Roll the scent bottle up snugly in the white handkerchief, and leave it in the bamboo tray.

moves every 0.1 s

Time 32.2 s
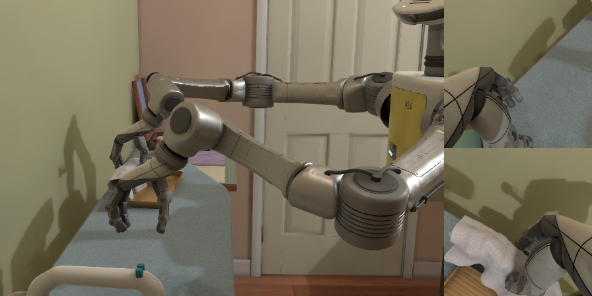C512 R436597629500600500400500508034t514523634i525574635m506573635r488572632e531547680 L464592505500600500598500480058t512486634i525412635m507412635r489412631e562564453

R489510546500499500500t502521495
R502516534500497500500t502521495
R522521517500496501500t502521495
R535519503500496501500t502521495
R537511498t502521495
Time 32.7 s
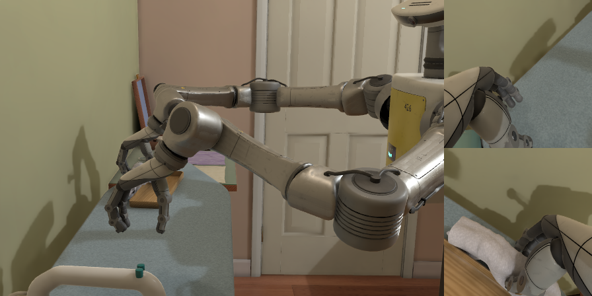C512 R440606644500600500400500503034t514523634i525574635m506573635r488572632e538552692 L464592506500600500598500480058t512486634i525412635m507412635r489412631e562565453

R533506497t502521495
R527508497t502521495
R520510497t502521495
R515509498t502521495
R510506499t502521495
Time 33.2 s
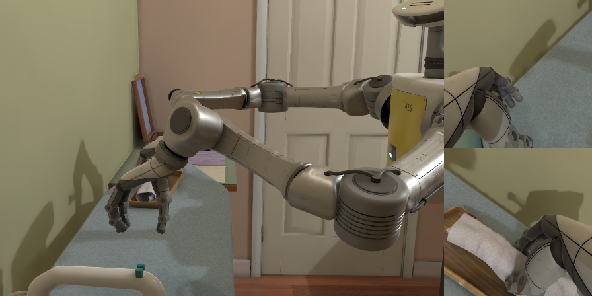C512 R452611643500600500400500503034t514523634i525574635m506573635r488572632e544553700 L464592506500600500598500480058t512486634i525412635m507412635r489412631e562565453

Rt502521495
Rt502521495
Rt502521495
Rt502521495
Rt502521495
Rt502521495
R501499499t502521495
Rt502521495
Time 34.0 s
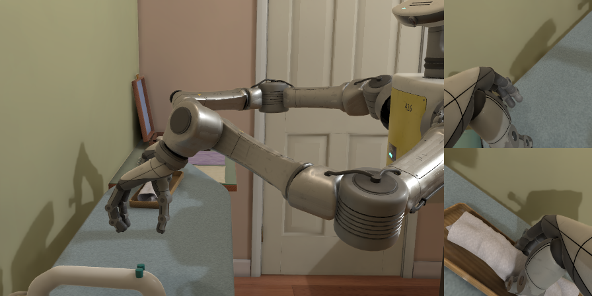C512 R453612643500600500400500503034t514523634i525574635m506573635r488572632e545554700 L464592506500600500598500480058t512486634i525412635m507412635r489412631e562565453

Rt502521495
R501498499t502521495
Rt502521495
Rt502521495
R502499500t502520495
R503500500t501516497i499493499m500497499r500499499
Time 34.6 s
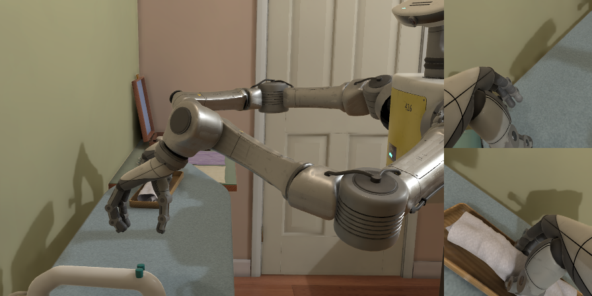C512 R453612642500600500400500503034t514523634i525574635m506573635r488572632e545554700 L464592506500600500598500480058t512486634i525412635m507412635r489412631e562565453

R504502500t500506499i500501500m500503500r500505499
R504502500t500498500i500506500m500507500r500509499
Rt499496500i500507500m500507500r500508500
Rt499494500i500506500
Rt500497500i500502500 L502498500
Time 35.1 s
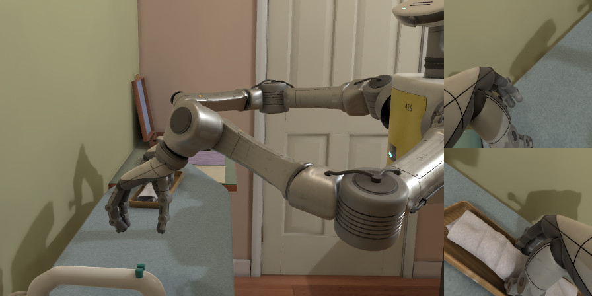C512 R454613643500600500400500503045t514520634i525582636m506581635r488582631e545554701 L464592506500600500598500480058t512486634i525412635m507412635r489412631e562565453

R502499500 L505491500
L509483500
L512475499
R502496500 L515471498
R502487499 L516468499
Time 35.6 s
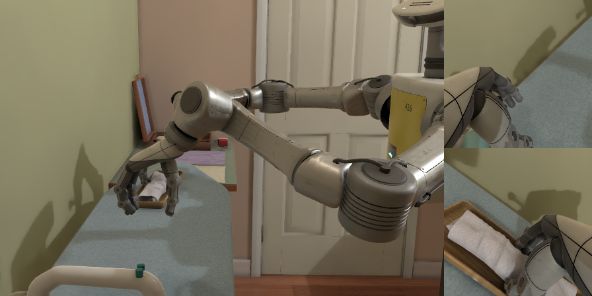C512 R455612643500600500400500503045t514520634i525581636m506581635r488582631e545554701 L470581505499600500598501480058t512486634i525412635m507412636r489412631e563560451

R502477499 L516467499
R504465500 L516467499
R508456500 L515467498
R519455498 L515468499
R529458497 L515469499
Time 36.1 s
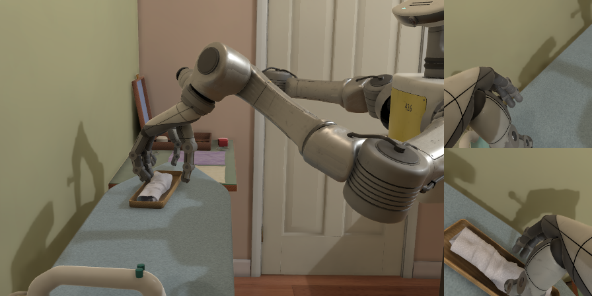C512 R460592642500600500400500503045t514520634i525581636m506581635r488582631e547545704 L477565505499600500598501480058t512486634i525412635m507412635r489412631e565552448

R535464497 L515472499
R539469497 L513474499
R537474497 L511477499
R533478498 L510480499
R526483498 L508483499
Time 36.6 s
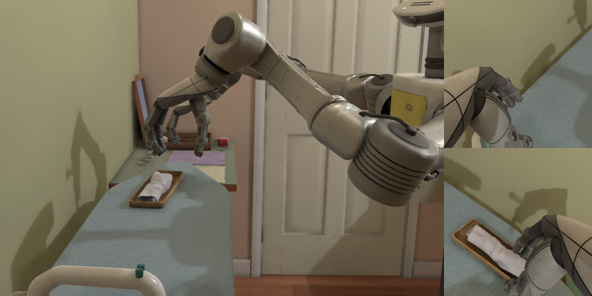C512 R478578641499600500400499503045t514520634i525581636m506581635r488582631e555535711 L483552505500600500598500480058t512486634i525412635m507412635r489412631e566545446

R520486498 L507486499
R513492498 L504492500
hold
R501499500 L501499500
hold
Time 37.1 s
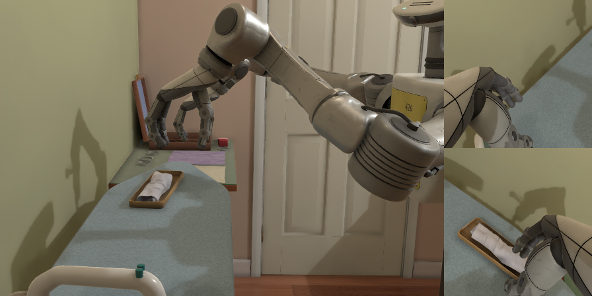C512 R482575641500600500400500503045t514520634i525581636m506581635r488582631e557533712 L484550505500600500598500480058t512486634i525412635m507412636r489412631e566543446

hold
hold
L502499499
hold
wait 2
L502499500
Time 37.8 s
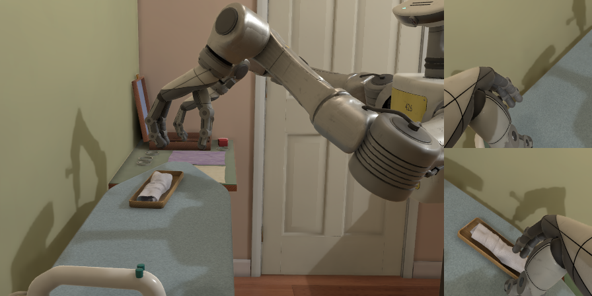C512 R482575641500600500400500503045t514520634i525581636m506581635r488582631e557533712 L484550504500600500598500480058t512486634i525412635m507412636r489412631e567543446

hold
hold
hold
hold
hold
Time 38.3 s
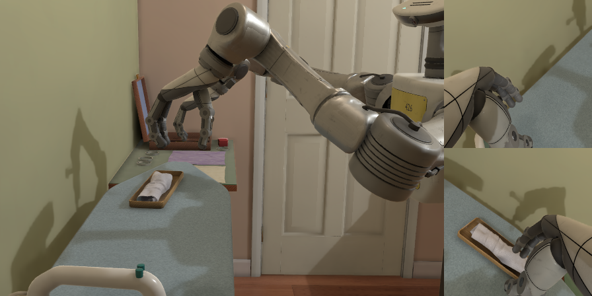C512 R482575641500600500400500503045t514520634i525581636m506581635r488582631e557533712 L485550504500600500598500480058t512486634i525412635m507412635r489412631e567543446

hold
hold
hold
hold
hold
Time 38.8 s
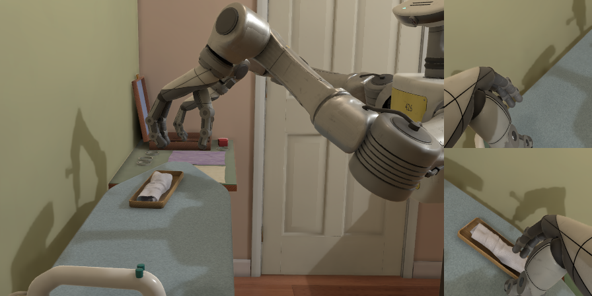C512 R482575641500600500400500503045t514520634i525581636m506581635r488582631e557533712 L485550504500600500598500480058t512486634i525412635m507412636r489412631e567543446

done
